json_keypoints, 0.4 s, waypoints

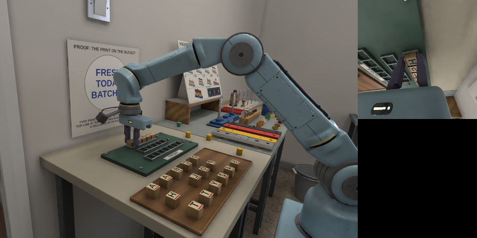R 645 176 36, 0 0 -100, 100 -1 0, 25. Camera 170 663 291, 50 -83 -25, -84 -53 8
{"arm": {"points": [644.7, 175.6, 156.4, 622.6, 175.9, 36.3, 667.8, 175.4, 36.5]}}

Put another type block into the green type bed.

{"arm": {"points": [645.7, 175.9, 158.4, 618.6, 176.3, 38.2, 673.9, 175.7, 38.5]}}
